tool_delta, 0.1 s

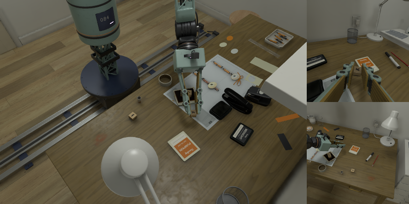R 153 731 519, 7 54 -84, -100 -1 -9, 24. Camera 833, -1 80 60, 100 1 0

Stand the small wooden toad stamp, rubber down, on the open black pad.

R490448486518500489476
